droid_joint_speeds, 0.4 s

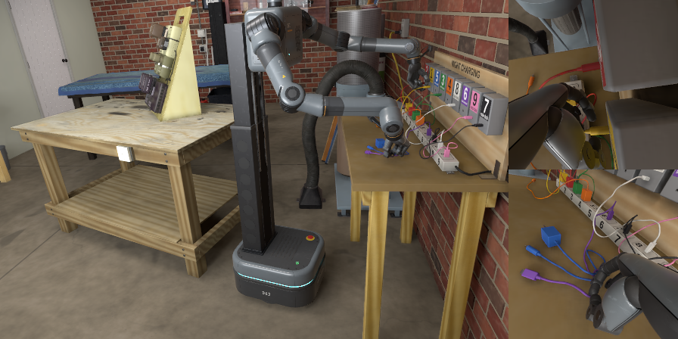R joints 24 25 -24 72 68 -68 -34, 553 -149 883, -30 16 -94, 60 80 -6, 0, tips 18 45 108, 25 57 109, 6 45 64, -14 43 56. L joints 35 59 -32 68 69 -73 138, 657 476 1027, 57 -48 -67, 41 -54 74, 12, tips 17 -26 108, 26 -66 109, 6 -44 74, -13 -40 66. Torso joints 837. Base. Camera 655 -1567 1438, -40 83 -39, 91 41 -8

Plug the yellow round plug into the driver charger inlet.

[0.01, 0.00, 0.00, -0.01, 0.00, 0.00, 0.00, 1.00, 0.000, 0.000, 0.000, 0.000, 0.000, 0.000, 0.000, 0.000, 0.000, 0.000, 0.000, 0.000, -0.24, 0.21, 0.14, 0.34, 0.08, -0.04, 0.08, 0.87, 0.000, 0.000, 0.000, 0.000, 0.000, 0.000, 0.000, 0.000, 0.000, 0.001, 0.001, 0.003, 0.000, 0.000, 0.000, 0.000]
